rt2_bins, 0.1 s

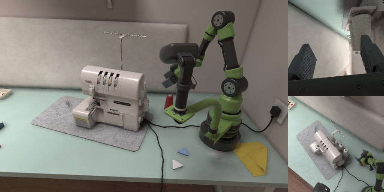R 313 37 201, 64 36 -68, -56 82 -9, 76. Camera -202 713 581, 61 -62 -49, -69 -72 4

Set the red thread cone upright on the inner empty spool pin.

0 121 119 119 131 130 141 50
